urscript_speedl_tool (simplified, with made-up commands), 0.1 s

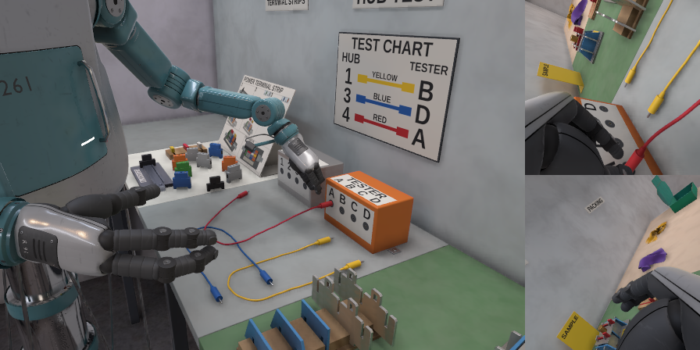R -93 190 353, 77 10 62, 62 10 -78, 96, tips 15 -12 123, 21 106 124, 4 106 125. L 124 406 894, 37 90 22, -50 0 86, 3, tips 15 -35 124, 16 -61 126, 7 -45 64. Base. Camera 512, -1 38 92, 100 2 0

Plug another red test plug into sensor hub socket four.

right: speedl(in_tool([0.000, 0.000, 0.000, 0.00, 0.00, 0.00]), a=5)
right: rq_move(0)
right: set_thumb([0.000, 0.000, 0.000])
right: set_index([0.000, 0.000, 0.000])
right: set_middle([0.000, 0.000, 0.000])
left: speedl(in_tool([0.050, 0.209, -0.037, -0.14, 0.00, -0.32]), a=5)
left: rq_move(207)
left: set_thumb([0.000, 0.017, -0.001])
left: set_index([-0.002, -0.015, -0.003])
left: set_middle([0.000, 0.003, 0.048])
set_base([0.000, 0.000, 0.00])
